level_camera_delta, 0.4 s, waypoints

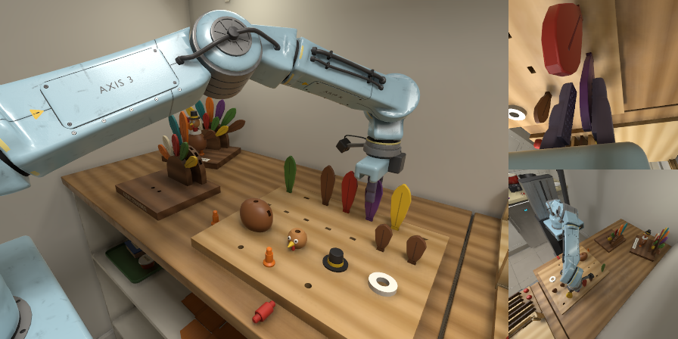R 256 273 530, 0 100 0, 66 0 75, 19. Base. Camera 363, -1 38 93, 100 1 0

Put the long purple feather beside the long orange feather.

R499508499 B500500500
